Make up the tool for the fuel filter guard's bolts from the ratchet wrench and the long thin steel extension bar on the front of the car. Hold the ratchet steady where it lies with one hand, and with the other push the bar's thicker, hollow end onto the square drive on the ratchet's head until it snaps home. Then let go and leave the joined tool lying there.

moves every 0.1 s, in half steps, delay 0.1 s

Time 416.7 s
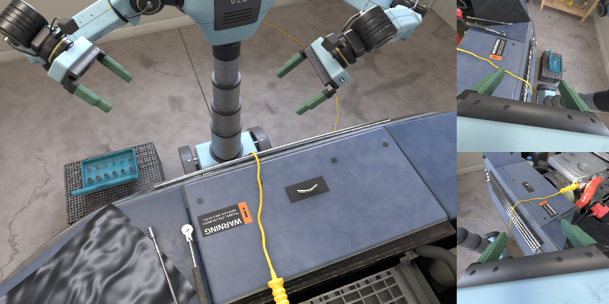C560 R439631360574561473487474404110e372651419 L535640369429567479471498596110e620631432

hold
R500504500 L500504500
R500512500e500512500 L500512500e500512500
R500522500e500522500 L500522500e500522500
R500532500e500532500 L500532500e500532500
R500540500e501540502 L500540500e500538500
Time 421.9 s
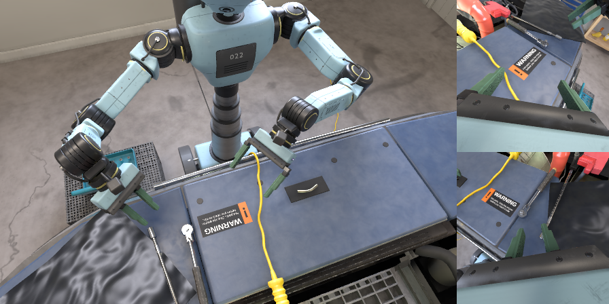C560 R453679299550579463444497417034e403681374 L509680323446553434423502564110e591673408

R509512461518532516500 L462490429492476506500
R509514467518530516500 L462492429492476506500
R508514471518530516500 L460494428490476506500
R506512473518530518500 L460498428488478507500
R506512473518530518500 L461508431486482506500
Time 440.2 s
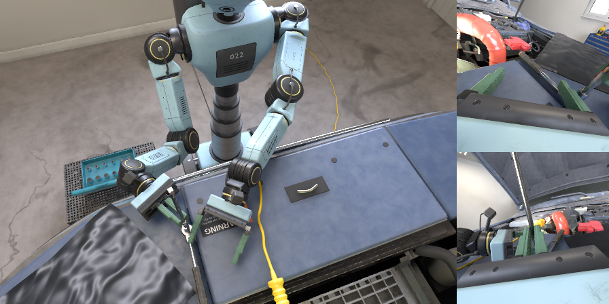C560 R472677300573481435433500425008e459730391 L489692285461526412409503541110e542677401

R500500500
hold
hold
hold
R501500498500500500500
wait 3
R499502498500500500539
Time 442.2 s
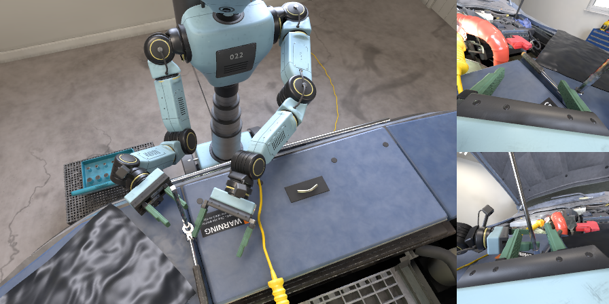C560 R465672306574486434433500426047e453730389 L497684293463536414409505542110e560674400

R448468516521500522500 L570454555523506492500
R449468511522500525500 L563460549523506492500
R452468507524498525500 L553464542519506493500
R455468506524500525500 L539474532514504494500
R455470506522500525500 L528482520511502497500
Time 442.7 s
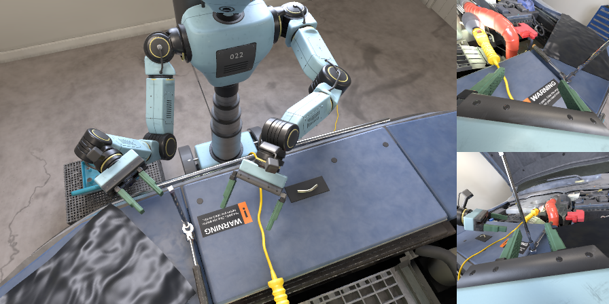C560 R451663308574516434433500425047e434717378 L513674305462552424411503546110e578666403

R460474508519500522500 L512490510
R467478505517500519500
R476482504513500514500
R482488503508500508500e468472495
R491494502505500505500
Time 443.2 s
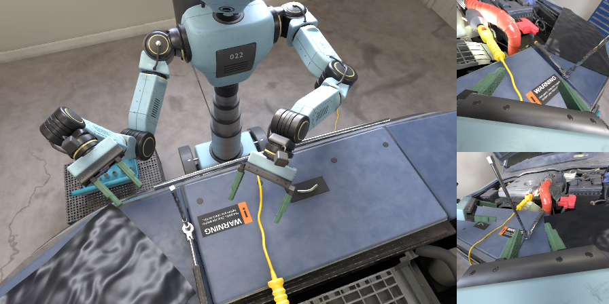C560 R443658310570536438434500425047e423704373 L514673306462554425412502547110e579665403

hold
L502502501
hold
hold
hold
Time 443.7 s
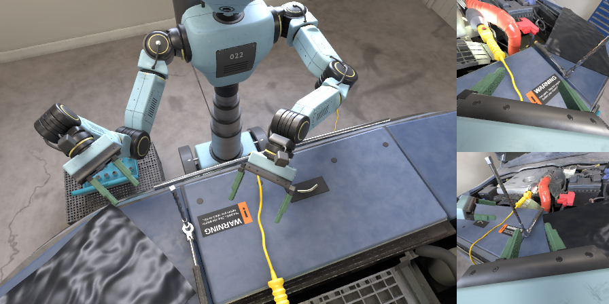C560 R443658310569537438433500425047e422703373 L514673306462554425412502547110e579665403

R499500502
hold
hold
hold
hold
hold
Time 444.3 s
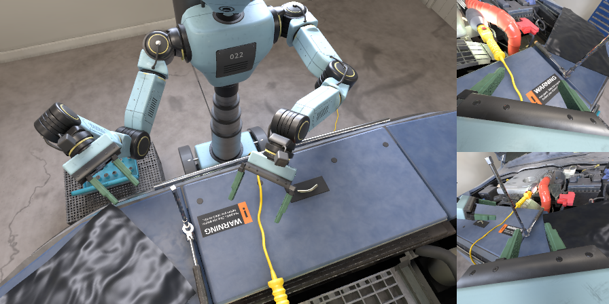C560 R443657310569537438434500425047e422703373 L514673306462554425412502547110e579665403

hold
hold
hold
hold
hold
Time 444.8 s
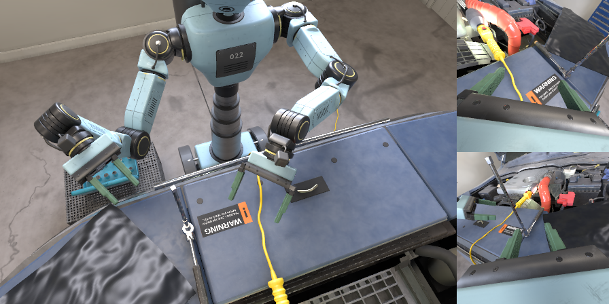C560 R443658310569537438434500425047e422703373 L514673306462554425412502547110e579665403

done
